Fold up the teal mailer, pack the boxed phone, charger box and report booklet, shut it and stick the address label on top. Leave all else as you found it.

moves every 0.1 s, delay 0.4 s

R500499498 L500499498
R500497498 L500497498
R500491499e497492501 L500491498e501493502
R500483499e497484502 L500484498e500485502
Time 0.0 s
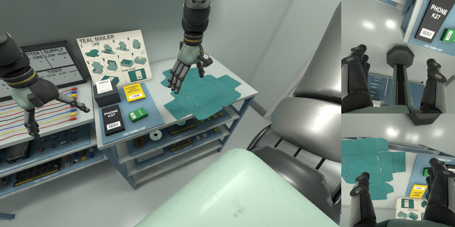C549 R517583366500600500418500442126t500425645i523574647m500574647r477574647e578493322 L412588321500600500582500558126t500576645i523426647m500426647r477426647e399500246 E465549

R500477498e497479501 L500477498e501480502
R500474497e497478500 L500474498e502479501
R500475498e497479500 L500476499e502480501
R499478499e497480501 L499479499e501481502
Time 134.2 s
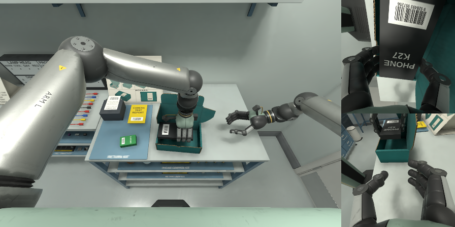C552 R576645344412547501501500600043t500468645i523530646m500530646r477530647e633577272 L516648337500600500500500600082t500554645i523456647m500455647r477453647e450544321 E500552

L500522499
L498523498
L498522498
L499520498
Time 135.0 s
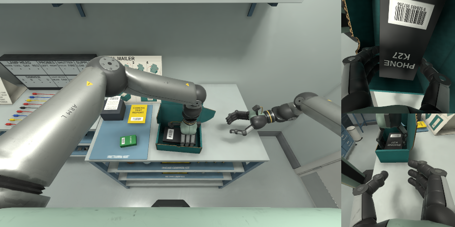C552 R576645344412547501501500600043t500468645i523530646m500530646r477530647e633577272 L522665338500600500504500600082t500554645i523456647m500455647r477453647e460556320 E500552

Lt500501500i500499500m500499500r500499500
hold
Li500499500m500499500r500499500
Lt500500501i500499500m500499500
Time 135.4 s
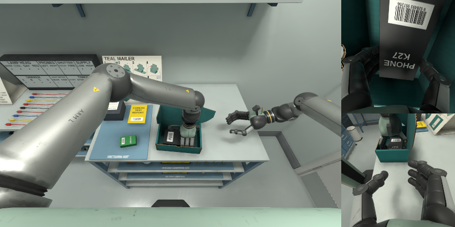C552 R576645344412547501501500600043t500468645i523530646m500530646r477530647e633577272 L522671338500600500504500600082t500554645i523456647m500455647r477453647e461559319 E500552

Lt500502500i500497500m500497500r500497500
Lt500505500i500491500m500492500r500493500
Li500487499r500493500
Lt500503500i500487499r500496500
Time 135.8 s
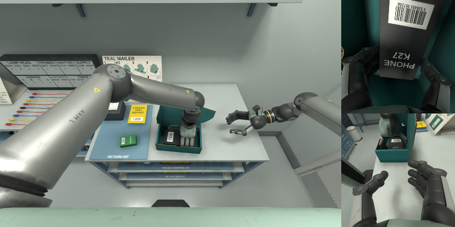C552 R576645344412547501501500600043t500468645i523530646m500530646r477530647e633577272 L522671338500600500504500600086t500557645i523455647m500453647r477451647e462559319 E500552

Lt500501499i500489498m500496499
Lt500500499i500490498m500497499
Lt500500499m500497499
Li500491498m500498500
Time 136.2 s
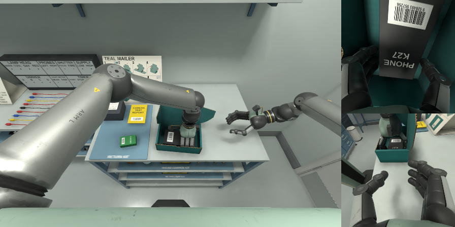C552 R576645344412547501501500600043t500468645i523530646m500530646r477530647e633577273 L522671338500600500504500600095t500560645i523448647m500447647r477445647e462559319 E500552

Lt500501499m500499500
hold
Lt500502499
Lt500499500i500497499m500502500r500501500
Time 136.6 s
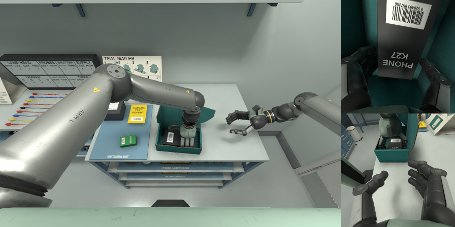C552 R576645344412547501501500600043t500468645i523530646m500530646r477530647e633577272 L522671338500600500504500600096t500558645i523445647m500444646r477445647e461559319 E500552

L499495498t500496501i500501500r500502500
L499490498t500486501i500506501m500508501r500507501
L499481499t500477500i500511501m500512501r500512501
L499473499t500473497i500514500m500515500r500514500
L498466498t500473495i500515499m500515499r500515499
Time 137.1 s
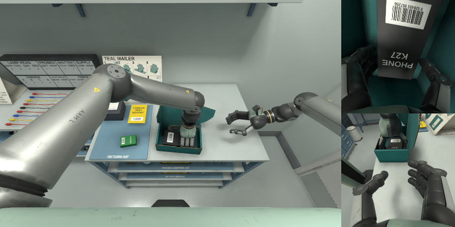C552 R576645344412547501501500600043t500468645i523530646m500530646r477530647e633577272 L522671338500600500504500600095t500557645i523445647m500444646r477445647e461559319 E500552

L497462495t500478495i500514499m500514499r500514499
L494470490t500519501i500496500m500495500r500495500
L495486492t500518503i500497500m500496501r500496500
L498497497t500514502i500499500m500499500r500499500
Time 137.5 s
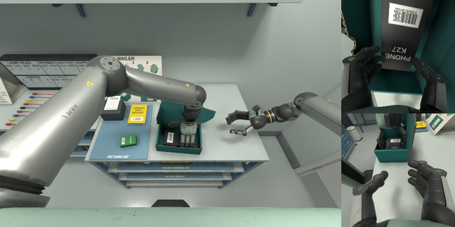C552 R576645344412547501501500600043t500468645i523530646m500530646r477530647e633577273 L522662338500600500504500600061t500535645i523456647m500457647r477457647e460555320 E500552

Lt500506500i500501500m500501500r500500499
L499499499t500505500i500497500m500497500r500497500
Lt500508500i500493500m500492500r500492500
Lm500493500r500493500
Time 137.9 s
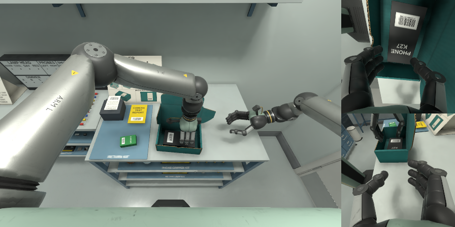C552 R576645344412547501501500600043t500468645i523530646m500530646r477530647e633577273 L520652336500600500504500600063t500539645i523459647m500459647r477459647e456547321 E500552

hold
L499499498
L496492491
L490484483
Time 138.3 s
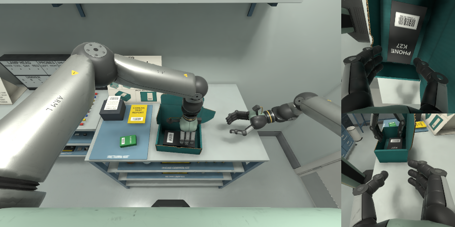C552 R576645344412547501501500600043t500468645i523530646m500530646r477530647e633577273 L520652336499600500504500600071t500545645i523456647m500456647r477456647e455547320 E500552

L479482474
L468485468500500499500
L457489472
L450493479500499500500
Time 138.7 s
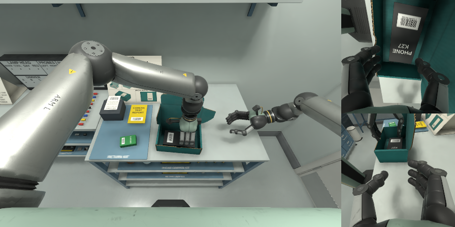C552 R576645344412547501501500600043t500468645i523530646m500530646r477530647e633577272 L519650333500600500504500600076t500548645i523454647m500454647r477454647e454546320 E500552

L446496488499497500500
L444498495499495500500e450494491
L443499501500494501500
L441499503500494501500
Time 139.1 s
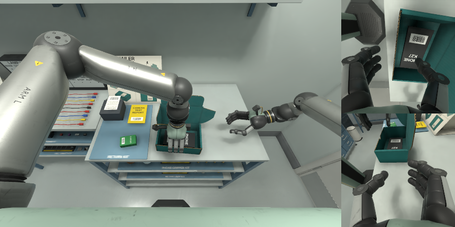C552 R576645344412547501501500600043t500468645i523530646m500530646r477530647e633577273 L504644322501600501504499600076t500548645i523454647m500454647r477453647e439542321 E500552

L443501508499493500500
L445503513499493500500
L447505519500494500500e463500480
L451507523500495500500
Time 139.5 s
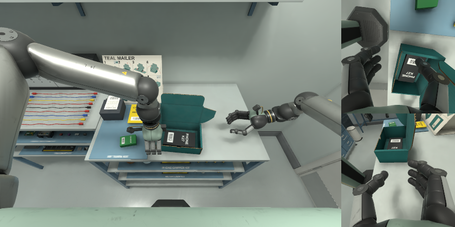C552 R577644344412547501501500600043t500468645i523530646m500530646r477530647e633577272 L480643321500600501496499600076t500548645i523454647m500454647r477453647e417539317 E500552

L457513522500496501500
L464520517500497501500
L477520511
L487517506500499500500
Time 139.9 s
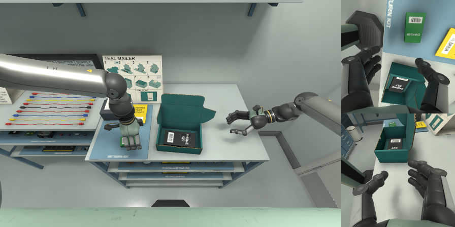C552 R577645344412547501501500600043t500468645i523530646m500530646r477530647e633577273 L457646328501600500487500599076t500548645i523454647m500454647r477453647e396540308 E500552

L496508502
L499502499
hold
hold
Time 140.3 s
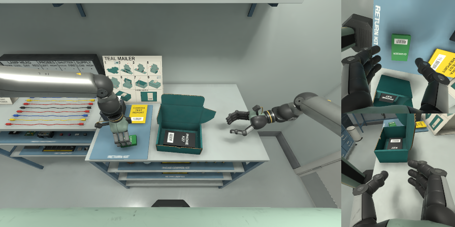C552 R577645344412547501501500600043t500468645i523530646m500530646r477530647e633577273 L444654335500600499483501599076t500548645i523454647m500454647r477453647e388544304 E500552

hold
hold
L500499499
L501499499
hold
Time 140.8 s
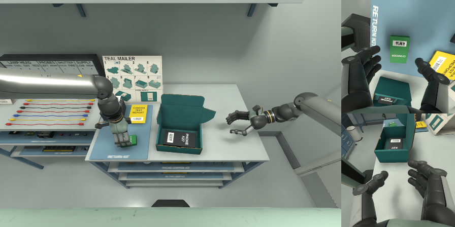C552 R577645344412547501501500600043t500468645i523530646m500530646r477530647e633577273 L443655336500600500483500598076t500548645i523454647m500454647r477453647e388545304 E500552

hold
L499500499
hold
L499506499
L499519500
L499528500
L499530500
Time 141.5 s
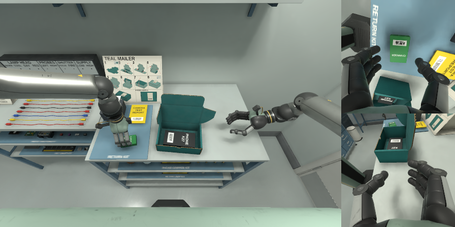C552 R577645344412547501501500600043t500468645i523530646m500530646r477530647e633577273 L444655336500600500483500598076t500548645i523454647m500454647r477453647e388545304 E500552

L499524499501499500500e507511505
L499516499e506507504
L500508499
hold
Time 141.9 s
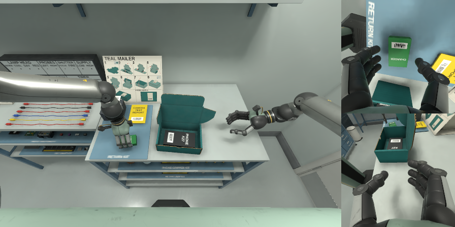C552 R577645344412547501501500600043t500468645i523530646m500530646r477530647e633577273 L444662336500600499483501598076t500548645i523454647m500454647r477453647e390550305 E500552

hold
Lt500498500i500501500m500501500r500502500
Lt500495500i500504500m500504500r500505500
L499500499t500492500i500508500m500508500r500508500
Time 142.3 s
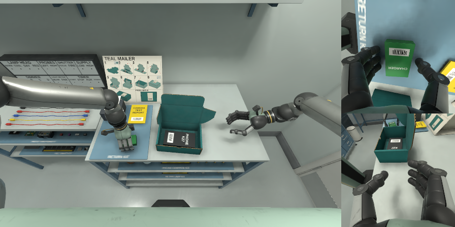C552 R577645344412547501501500600043t500468645i523530646m500530646r477530647e633577273 L444671336500600500482500598076t500548645i523454647m500454647r477453647e392554307 E500552

Lt500489500i500511500m500511500r500511500
Lt500489500i500512500m500512500r500512500
Lt500489500i500512500m500512500r500512500
Lt500496500i500502500m500502500r500502500
Lt500491498i500503499m500503499r500503499
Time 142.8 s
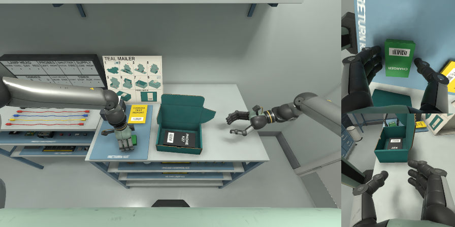C552 R577645344412547501501500600043t500468645i523530646m500530646r477530647e633577273 L444671336500600500482500598070t500545645i523457647m500457647r477457647e392554307 E500552

Lt500477494i500510498m500510498r500510498
Lt500465487i500518495m500518495r500518495
Lt500465486i500519495m500519495r500519495
Lt500464486i500522495m500522495r500522495
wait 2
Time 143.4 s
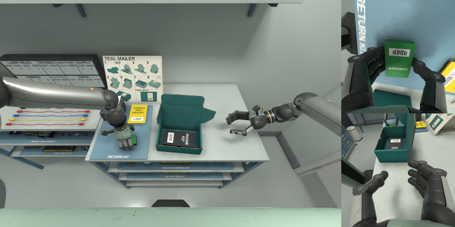C552 R577645344412547501501500600043t500468645i523530646m500530646r477530647e633577273 L444671336500600500482500598050t500534645i523467647m500467647r477467646e392554306 E500552

L502482497
L505465495500501500500
L511459490500502500500
L518460485500503500500
L526466481500506500500
L535474478500510500500e521484512
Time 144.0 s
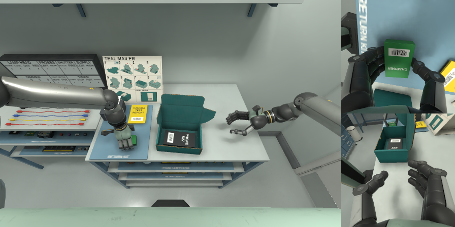C552 R577645344412547501501500600043t500468645i523530646m500530646r477530647e633577273 L444668336500600500482500598048t500533644i523467647m500467647r477467646e391552306 E500552

L541482480499512500500
L544488484499512500500
L547493488500511500500
L549497491500509500500
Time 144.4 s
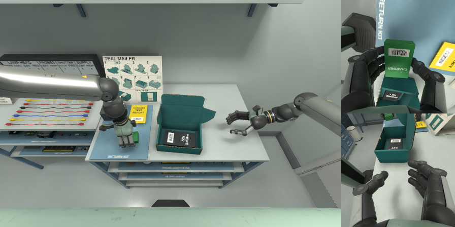C552 R577645344412547501501500600043t500468645i523530646m500530646r477530647e633577273 L452652330500600501487499599048t500533644i523467647m500467647r477467646e391544306 E500552

L550499494e549500517
L551499496
L550499500
L549500504500501499500
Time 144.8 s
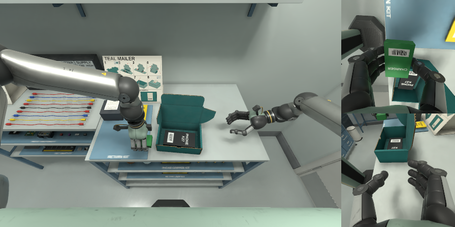C552 R577645344412547501501500600043t500468645i523530646m500530646r477530647e633577273 L471646323500600500505500600048t500533644i523467647m500467647r477467646e406541314 E500552

L547501511
L542501519
L531504526
L520506530
